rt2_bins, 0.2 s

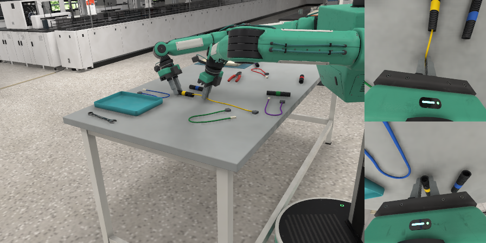R 725 -281 15, -35 25 -90, -59 -81 0, 20. L 595 -177 22, 27 -23 -93, -63 -78 1, 4. Base. Camera 594 1148 466, 8 -92 -39, -100 -6 -6

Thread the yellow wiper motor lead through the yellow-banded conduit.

0 128 128 128 128 128 128 255 128 128 128 128 128 128 254 128 128 128
